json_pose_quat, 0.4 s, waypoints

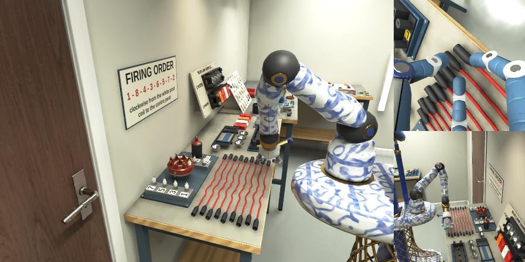R 327 -215 59, 0 -69 -72, 1 72 -69, 30, tips 0 -23 147, 20 12 146, -20 12 146. Base. Camera 271 894 623, 32 -87 -37, -94 -34 -3
{"arm": {"position": [0.327, -0.215, 0.059], "rotation": [0.000, 0.004, 0.929, -0.371], "gripper": 0.030, "thumb": [0.000, -0.023, 0.147], "index": [0.020, 0.012, 0.146], "middle": [-0.020, 0.012, 0.146]}, "base": [0.000, 0.000, 0.000]}

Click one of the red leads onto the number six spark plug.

{"arm": {"position": [0.321, -0.239, 0.029], "rotation": [-0.002, 0.006, 0.932, -0.361]}}
